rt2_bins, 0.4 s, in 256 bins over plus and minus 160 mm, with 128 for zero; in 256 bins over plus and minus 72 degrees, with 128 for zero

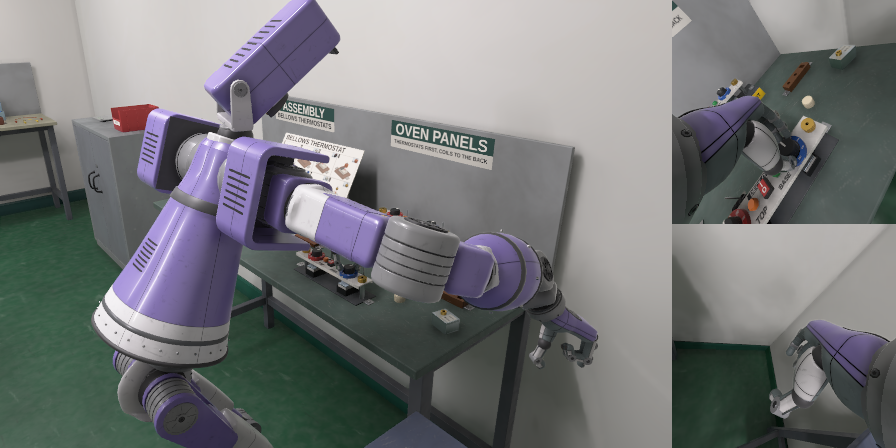R 405 -563 908, -3 -1 -100, 83 -56 -2, 41, tips 15 9 116, 15 85 117, 6 44 74, -10 40 66. L 408 34 881, -1 0 -100, -89 45 1, 31, tips 16 -24 124, 24 -70 126, 6 -70 125, -10 -43 56. Base. Camera -398 -888 1493, 59 72 -37, 77 -64 0

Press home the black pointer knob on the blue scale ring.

0 128 128 128 128 128 128 147 128 128 128 128 128 128 128 128 128 128 128 128 128 128 129 128 128 128 160 128 128 128 128 128 128 128 128 128 128 129 133 128 128 128
